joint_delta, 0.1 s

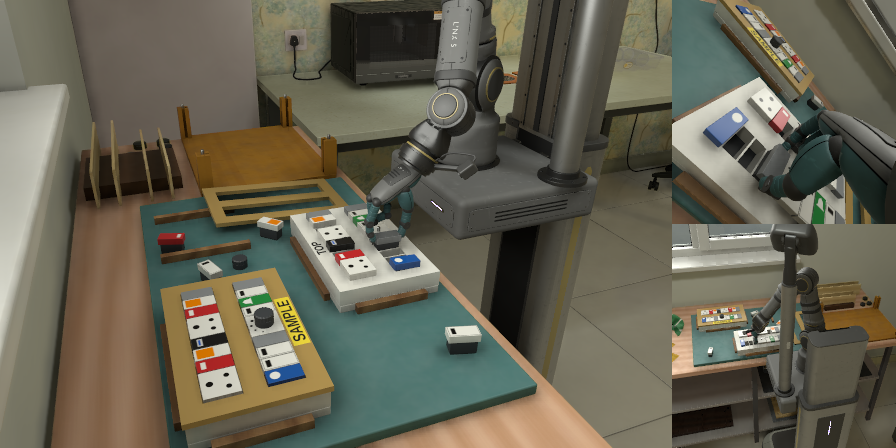R joints -28 7 24 141 -80 32 121, 326 213 879, 0 -1 -100, 100 1 0, 24, tips 13 14 104, 12 63 105, 6 38 53. Torso joints 536. Base. Camera 681 949 1321, -30 -83 -46, -94 34 0

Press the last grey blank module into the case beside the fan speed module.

R495529495499452506549485t503536487i506466487m500499500 B500500500
